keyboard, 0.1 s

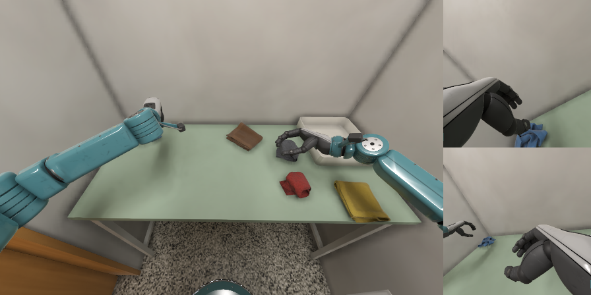R 204 382 371, -90 40 -16, -17 0 99, 32, tips 15 23 124, 21 70 125, 4 70 125. L -230 352 492, -16 85 50, 26 53 -81, 36, tips 15 -21 124, 21 -72 125, 4 -72 126. Base. Head -5 46. Camera 1366, 0 72 69, 100 0 0

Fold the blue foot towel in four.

R> r1
